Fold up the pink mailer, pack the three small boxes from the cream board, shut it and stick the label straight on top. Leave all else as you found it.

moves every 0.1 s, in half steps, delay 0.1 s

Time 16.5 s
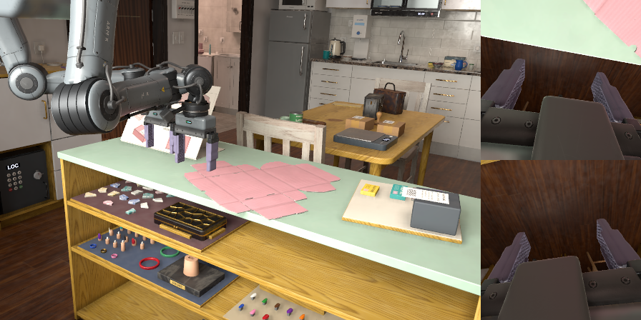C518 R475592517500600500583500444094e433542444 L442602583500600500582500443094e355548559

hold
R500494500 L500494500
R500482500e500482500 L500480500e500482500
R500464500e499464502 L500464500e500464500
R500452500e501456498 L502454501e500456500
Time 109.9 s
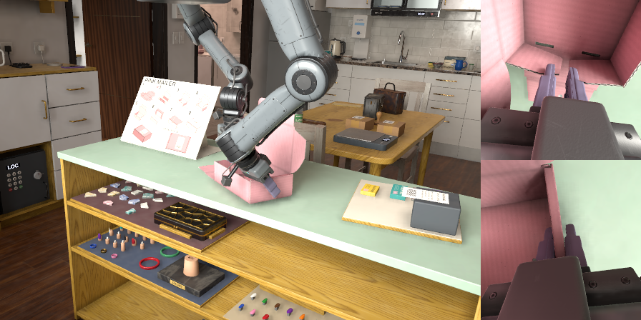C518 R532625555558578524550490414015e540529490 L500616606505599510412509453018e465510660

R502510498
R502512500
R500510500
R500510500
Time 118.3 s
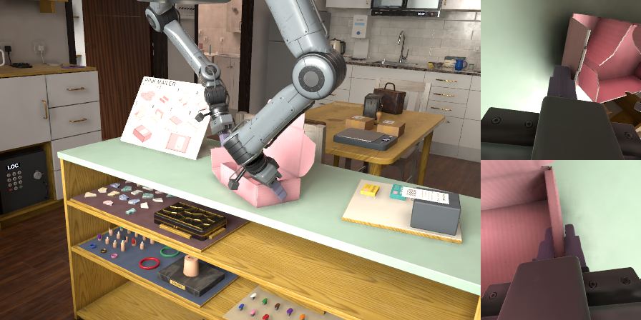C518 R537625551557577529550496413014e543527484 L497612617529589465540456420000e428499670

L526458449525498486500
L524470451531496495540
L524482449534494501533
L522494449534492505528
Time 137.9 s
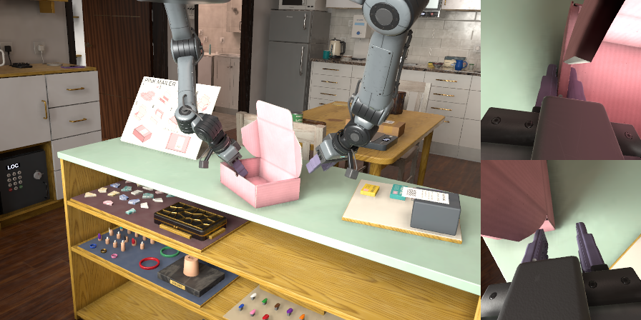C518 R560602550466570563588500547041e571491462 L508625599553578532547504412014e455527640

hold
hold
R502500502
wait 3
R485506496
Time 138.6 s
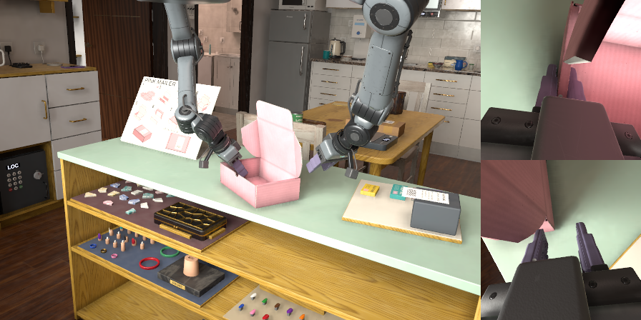C518 R560602550466570563588500547041e571492462 L508625599553578532547504412014e455527640

R469514493
R463516490
R467514493
R466516495
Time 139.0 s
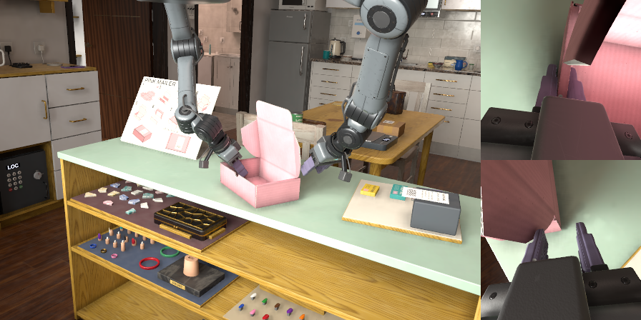C518 R554604549466570563588500547041e569494461 L508625599553578533547504412014e455527640

R467516501
R471512506
R476506510
R477500517
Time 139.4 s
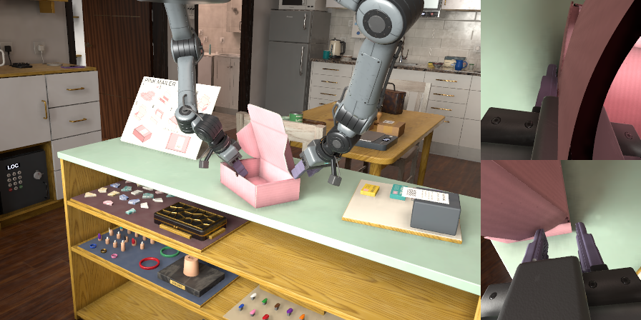C518 R549607550466570563588500547041e568496461 L508626599553578532547504412014e455527640

R482492524
R490486527
R496482528
R490476535e512492516
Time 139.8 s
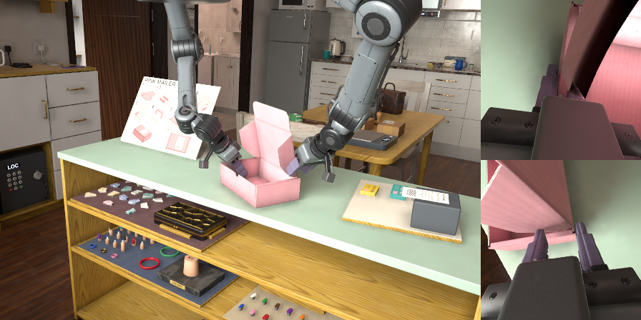C518 R546605554466570563588500547041e569496463 L508626600553578533548504412014e455527640

R489470543500500502500
R498474540494500513500
R509482532488500526480
R520490525485500528500
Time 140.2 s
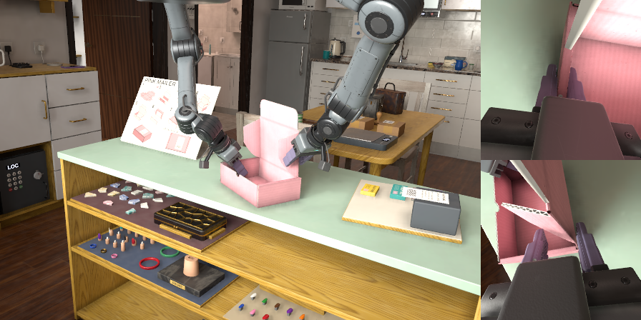C518 R544600561461570560588508547042e572495469 L508626600553578534549504413014e455527640

R519498519488500524500
R515498510494500515500
hold
hold
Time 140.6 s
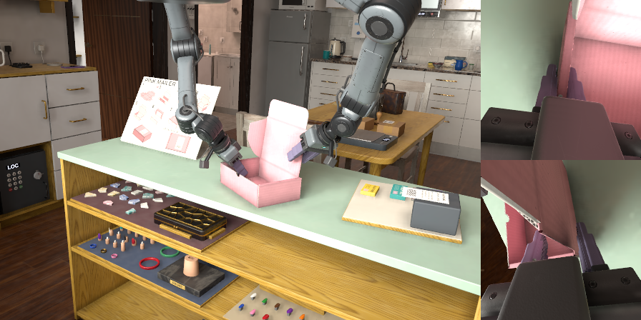C518 R547599564451567555585524547042e573496475 L508626600553578533549505413014e455527640

hold
R506500501498500500479
hold
R500500498500502500500
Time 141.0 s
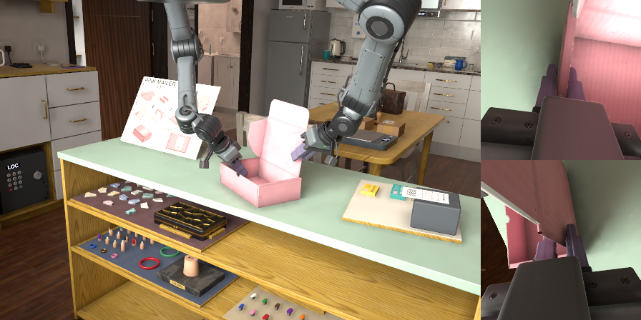C518 R548599565450567555585524547013e573495475 L508626600553578533549505413014e455527640

R500500498500502500529
R500500498500500500500
hold
hold
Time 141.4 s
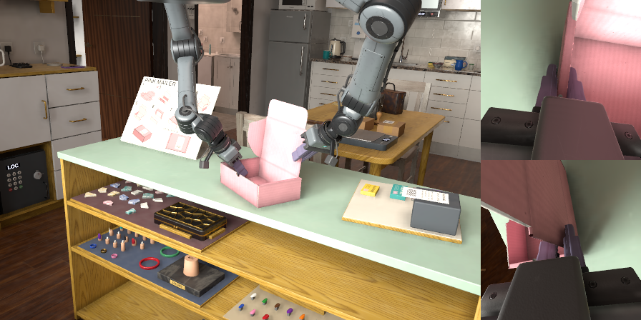C518 R548599565451567555585524546014e573495475 L508626600553578533549505413014e455527640

R502500500
hold
R503500496
R510496475503500494500
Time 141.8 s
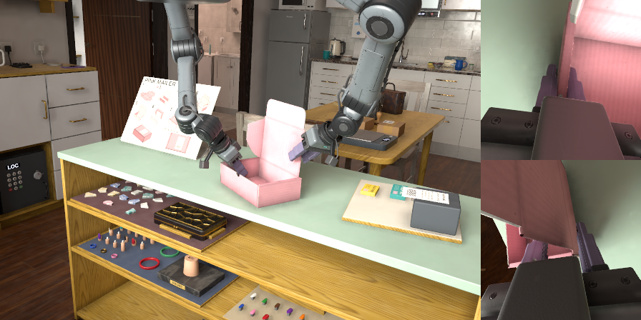C518 R548599564451567555585524546042e573495475 L508626600553578533549505413014e455527640

R518492448506500489500
R522490435506500489500
R520490440506500491500
R512494463505500493500
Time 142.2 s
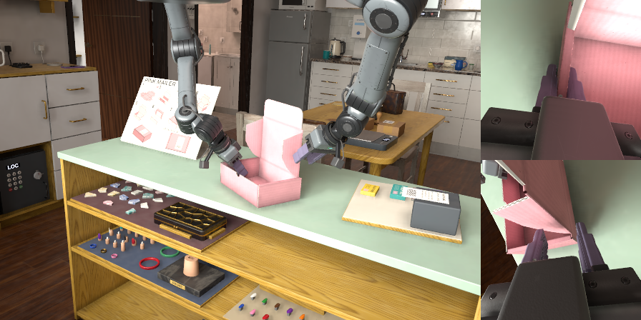C518 R552598554456569558587516547042e572491463 L508626600553578533549505413014e455527640

hold
R500500500500500500500
hold
hold
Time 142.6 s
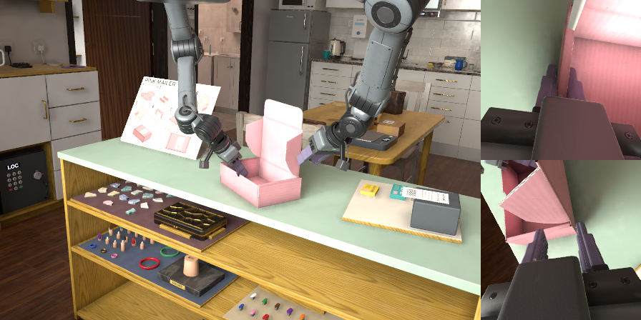C518 R553597551457569559587514547042e572490461 L508626600553578533549504413014e455527640

R514496478500502500540e504486490 L502504502505500497520
R527492458498504500540e502476476 L502500502503500496500
R534492451490514498540 L502498502501500496500
R535494459484524498540 L502496502501500496500
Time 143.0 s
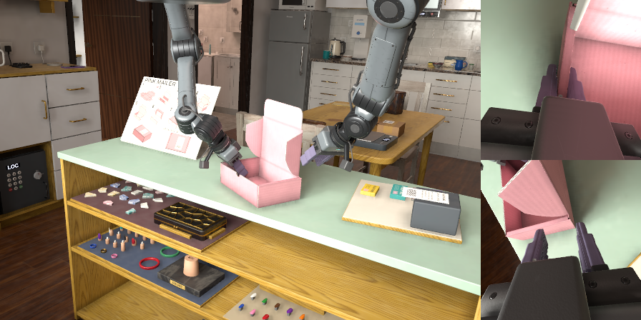C518 R557596545459570559588514545042e571486457 L509625600554578533549503413025e455527640

R538496462482530497540 L500496500499500496500
R542496464480532497533 L500490498496500497500
R543498468480532497500 L489464494490500511500
R547500473482532497500 L478436488484500526466
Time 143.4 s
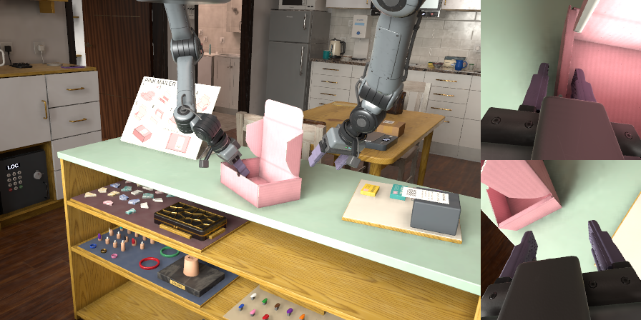C518 R565595536474579556596517521084e569482449 L508623599554578531549500413034e454525644

R548500475482532497500 L474424488483500532500
R547502473480530497500 L474426484481502529500
R549500473480530497500 L473438490477508521500
R547502473480530497500 L473448502474514512500
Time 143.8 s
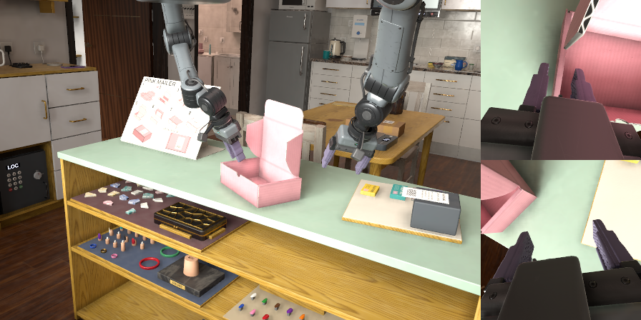C518 R576595530489587548599516495084e568480446 L503607596536591518548498412021e438518656

R546502475480532497500 L474454510470516508500
R548502475480532497500e509488507 L478454511470516508500
R548500475480530497500e510492512 L478454513470516508500
R550500476481530495500e508498511 L478454513470516509500
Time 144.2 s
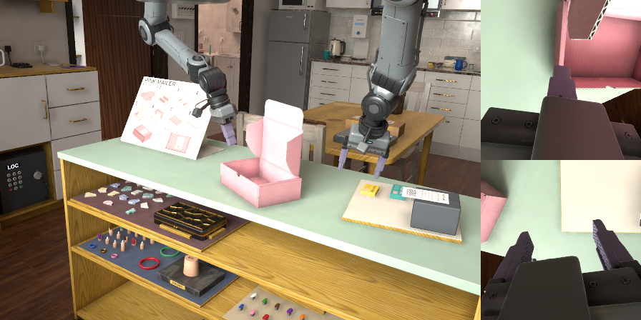C518 R586595525501593536595511469084e569478447 L497596598532595494538482409000e423508662

R544502475482530497500e508500513 L475456514470516509500
R542502478484526498500 L477456515470516509500
R535502481484522498500 L478456513470516509500
R531502483486520498500 L478456513470516509500
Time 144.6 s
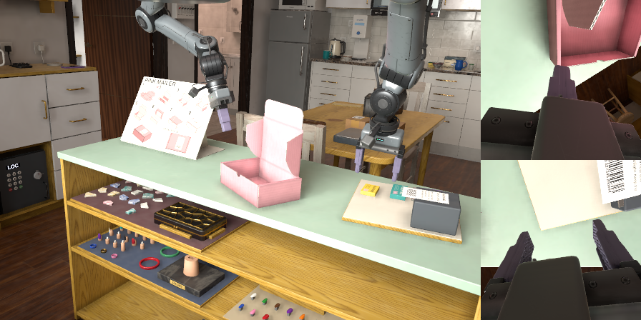C518 R596595519509597523586503449084e571478451 L493586601524592470528464411000e421496670

R518500489492512499500 L480454513470516509500
L482458511472514510500
R500500500 L489474506481508505500
R500500500500500500500
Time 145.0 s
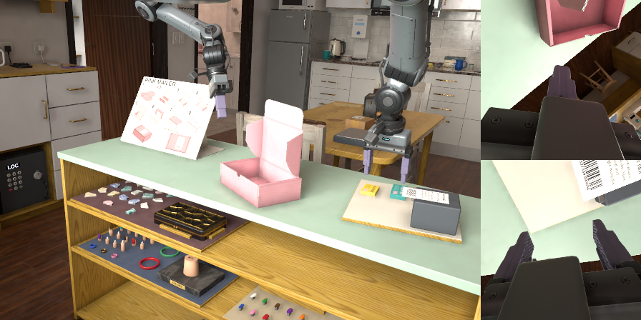C518 R599595518512598517582500443084e572478452 L489577603514586450522448417000e420489674

hold
hold
hold
hold
B503498505
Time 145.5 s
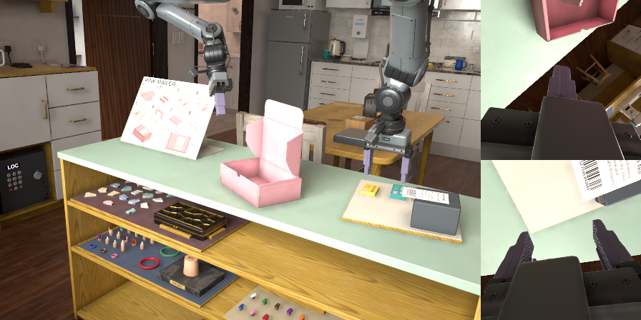C518 R599595518512598517582500443084e572478452 L488577603514585449522447418000e420489674

B511494518
L502500502 B523488536
B532483551
B537481558
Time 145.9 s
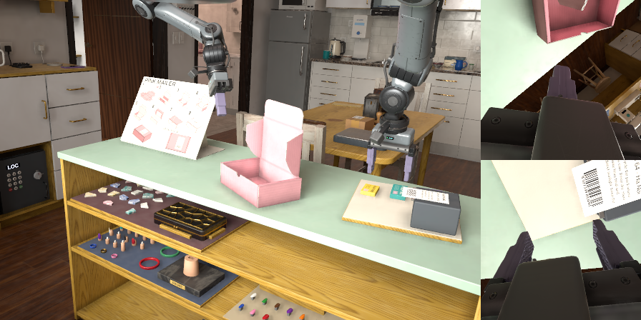C518 R608596528510598518586500449084e590479463 L491577605518585450528447420000e417488669

B536482556
B531484548
L498500499 B521489534
B509495515
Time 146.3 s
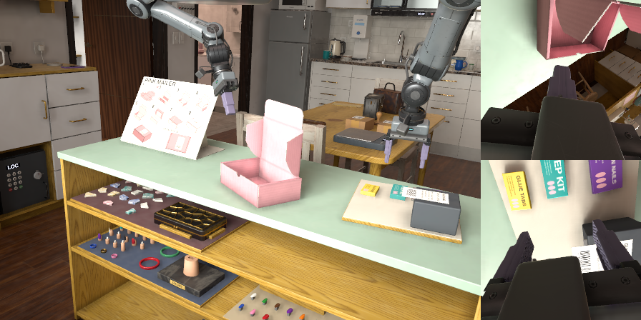C518 R626595553507598519593500464084e615479483 L497577610526585453540447425000e414488662

hold
hold
hold
hold
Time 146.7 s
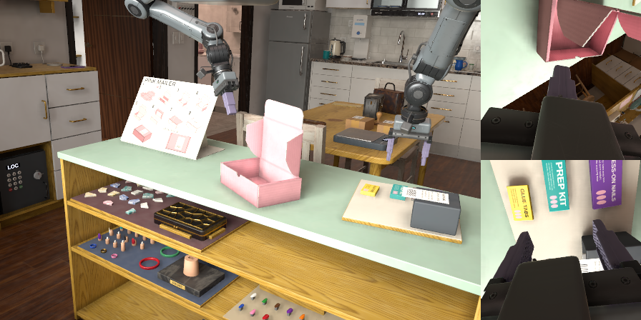C518 R626595554507598519594500465084e616479484 L497577610526585454541447426000e413489662

hold
hold
R535524504
R570548508
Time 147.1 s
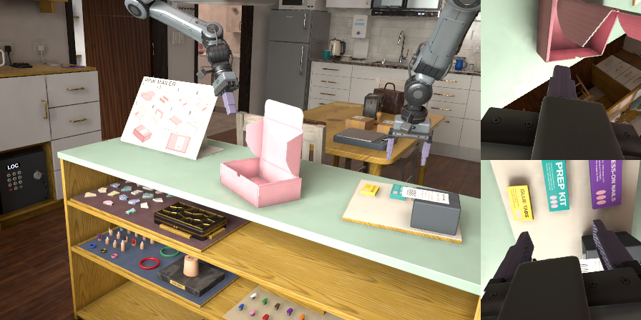C518 R629597555507598519594500465084e616480485 L497577610526585454541447426000e413489662

R585556510
R584556508
R584556508
R577550507
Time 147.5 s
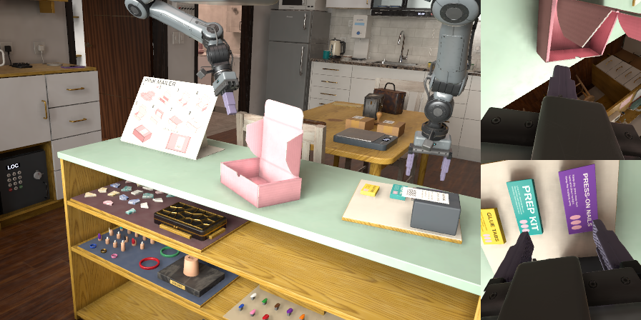C518 R647610556506598519594501465084e615488499 L497577610526585454541447426000e414489662

R548530505
R517510501
hold
hold
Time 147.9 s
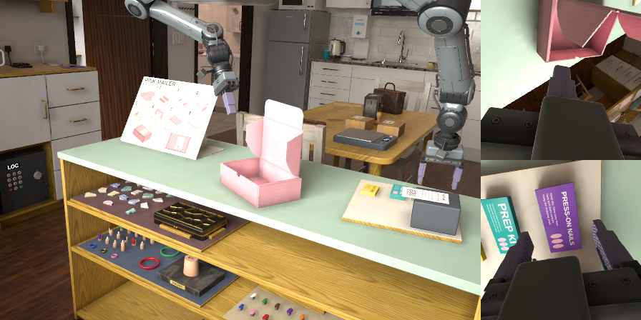C518 R654614557507598520594501465084e613492505 L497577610526585454541447426000e414489662

R503536508
R504570515
R496564514
R498534504
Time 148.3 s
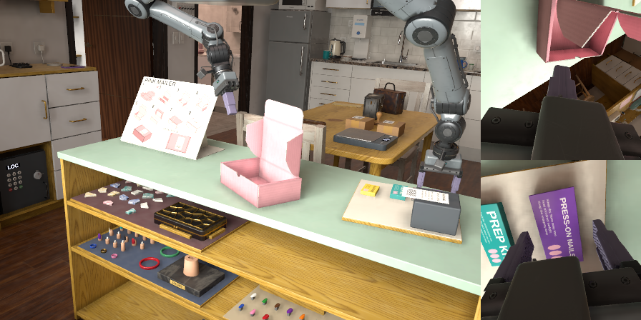C518 R654624560506598520594501465084e607501516 L497577610526585454541447426000e414489662

R504512495
hold
hold
R500502500500500500462
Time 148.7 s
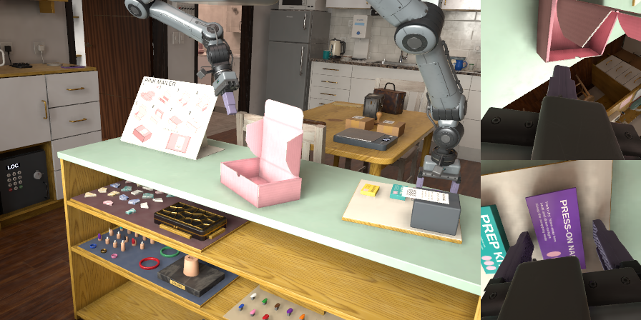C518 R654626559507598520594501465084e606503517 L497577610526585454541447426000e414489662

hold
R500500500
hold
hold
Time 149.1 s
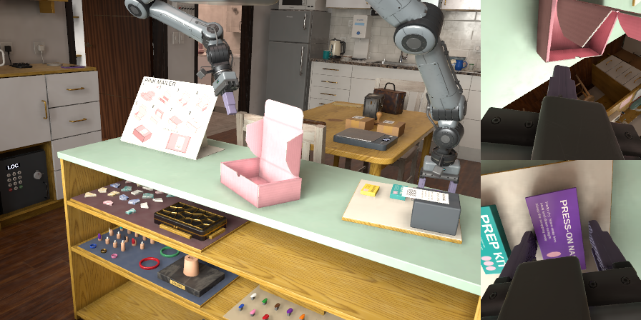C518 R654626559507598520594501465059e605503517 L497577610526585454541447426000e414489662

hold
R500494500
R500458500
R502422501
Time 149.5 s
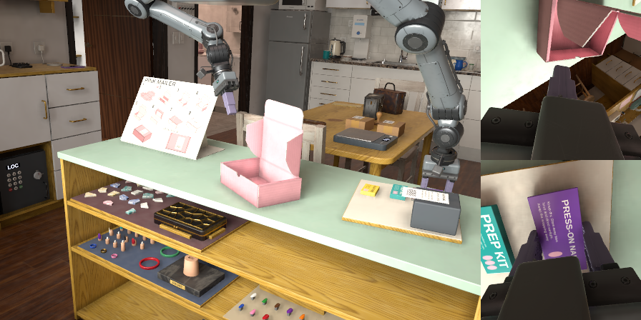C518 R654623559507598520594501465056e608499513 L497577610526585454541447426000e413489662

R505438498
R498478499
R492500503500500500500
hold
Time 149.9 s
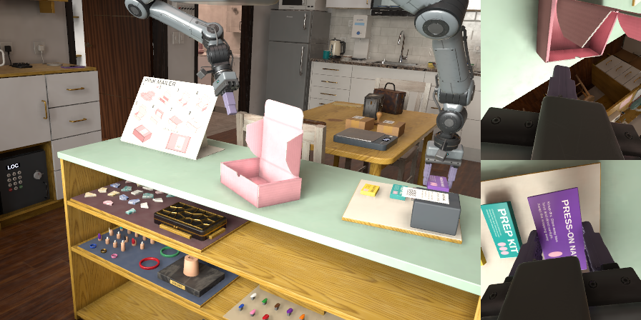C518 R654615559507598519594500465056e612493507 L497577610526585454541447426000e413489662

R503500499
R497496497
R467476490500506500500
R439452480500512500500
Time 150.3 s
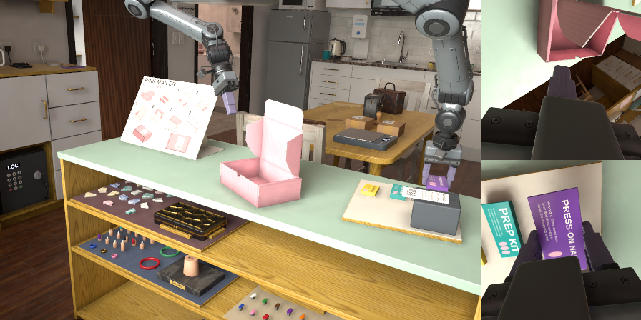C518 R651613559508598519593500463056e613492502 L497577610526585454541447426000e413489662

R422444473500514500500
R413452476501514503500
R404468474501514503500
R402482471500514500500e492484447
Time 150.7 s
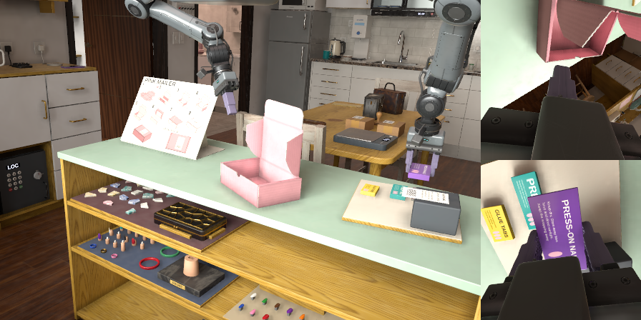C518 R633602553510598518588500453056e614485484 L497577610526585454541447426000e414489662

R400492468499516502500e491490459
R400496470499516502500e489498465
R400500470500514500500e487504468
R398502469500514500500e487508475
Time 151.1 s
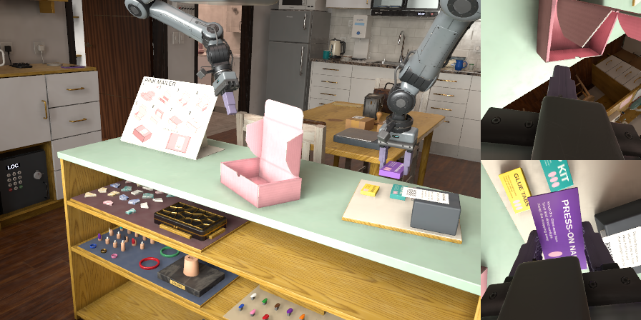C518 R611601546512598517582500443056e611484476 L497577610526585454541447426000e413489662

R400502470500514500500
R402502471500514500500
R400502470501516503500
R400500470501516503500
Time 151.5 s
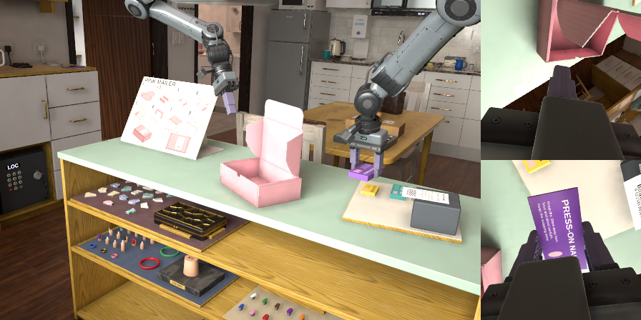C518 R588601539514598516575500434056e608487472 L497577610526585454541447426000e414489662

R402500469500514500500e485522494
R400502468500514500500e486524498
R400502470500514500500
R400500470500514500500
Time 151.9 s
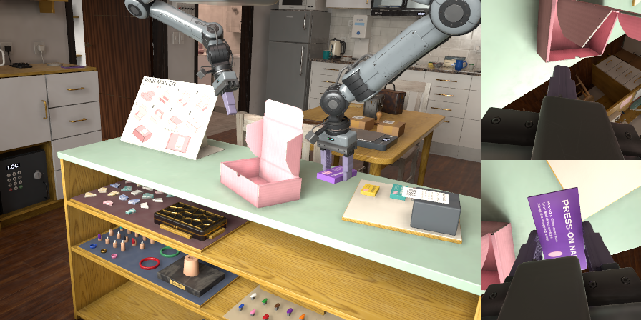C518 R566602533515598514567500426056e604493470 L497577610526585454541447426000e414489662

R401500473500516500500
R399502476500516500500e483550534
R399502487500514500500
R402500501501514498500
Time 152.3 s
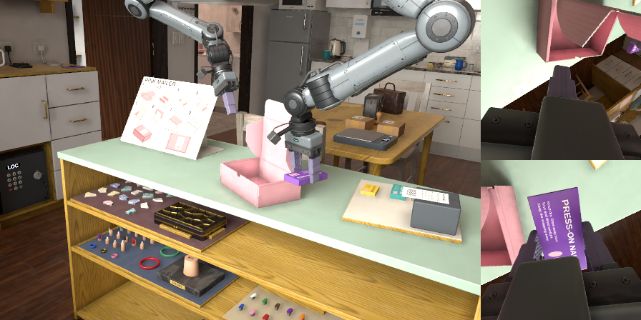C518 R544602528516598512558500419056e600504477 L497577610526585454541447426000e414489662

R408502526500516500500
R421504553500514500500
R434502574500510500500
R449502589
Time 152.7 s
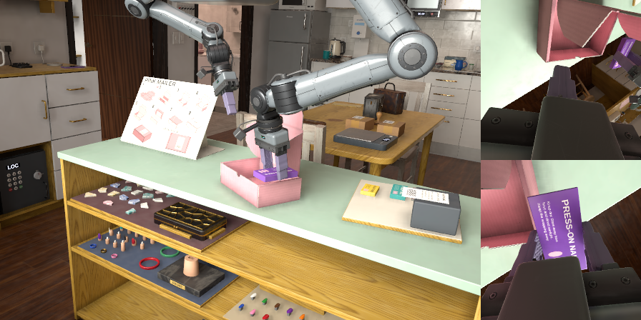C518 R526602538518598510550500414056e589519492 L497577610526585454541447426000e414489662

R463504597
R473506599
R482508603
R493514602
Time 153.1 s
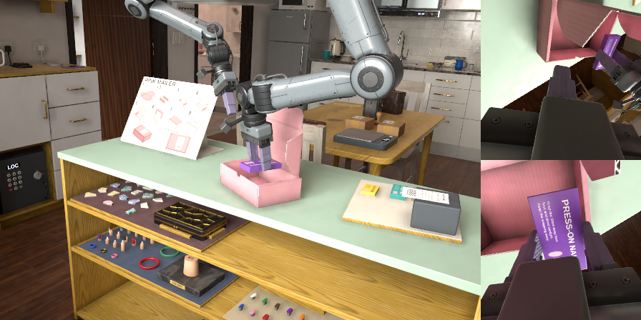C518 R519604559518598510550500413056e572530494 L497577610526585454541447426000e414489662

R504538582
R512566559
R512588533
R509594515
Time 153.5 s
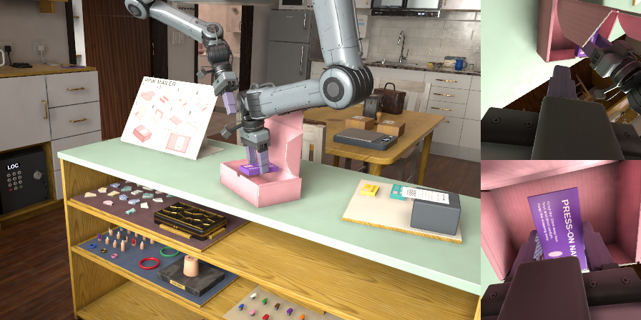C518 R521617573518598509550499413056e558535497 L497577610526585454541447426000e414489662

R503572503
R503544499503500499516
R503520499
hold
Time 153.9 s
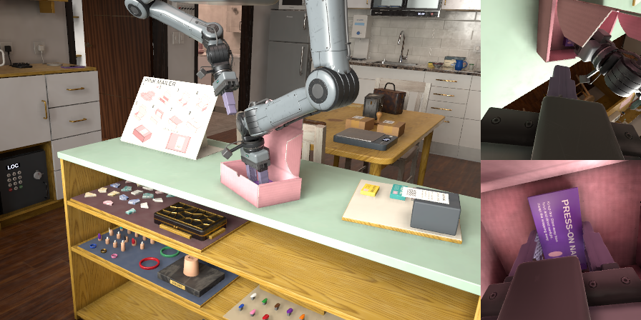C518 R521628573518598510550500413056e554536498 L497577610526585454541447426000e414489662

hold
hold
hold
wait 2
R498456499
